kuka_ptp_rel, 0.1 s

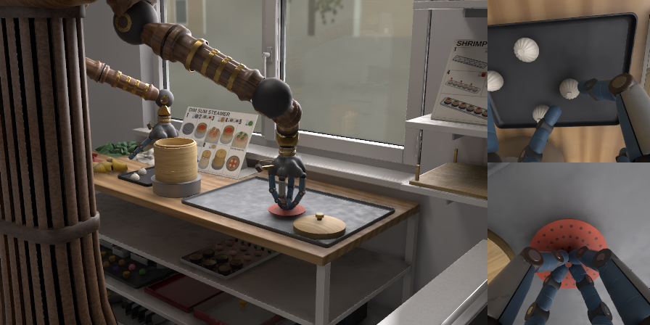R joints 83 66 -114 100 61 -72 16, 533 -495 42, 0 0 -100, 98 19 0, 8, tips 0 -13 179, 13 0 179, 0 14 179, -15 0 179. L joints 37 73 -112 79 76 -68 -100, 717 218 61, -3 4 -100, 85 52 0, 44, tips 0 32 179, 146 0 158, 0 -31 179, -144 0 160. Torso joints 490. Base. Camera -1127 -1369 670, 82 52 -25, 53 -85 0

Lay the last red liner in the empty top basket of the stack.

R: PTP_REL {A1 -0.54, A2 0.33, A3 0.60, A4 2.23, A5 -0.01, A6 -1.47, A7 2.19}
R: GRIP(0.0)
L: GRIP(43.5)
